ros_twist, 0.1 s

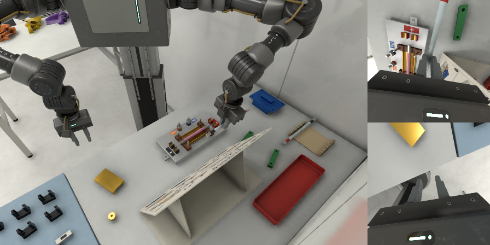R 441 -138 124, 0 0 -100, 46 -89 0, 32. L 350 392 111, -12 -10 -99, 78 60 -15, 11. Base. Camera 980 262 797, -68 -3 -73, -2 100 -2

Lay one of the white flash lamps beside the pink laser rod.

right_twist: {linear: {x: 0.000, y: 0.000, z: 0.000}, angular: {x: 0.00, y: 0.00, z: 0.00}}
right_gripper: {position: 0.032}
left_twist: {linear: {x: 0.038, y: -0.232, z: 0.004}, angular: {x: -0.07, y: 0.08, z: 0.04}}
left_gripper: {position: 0.007}
cmd_vel: {linear: {x: 0.000, y: 0.000}, angular: {z: 0.00}}
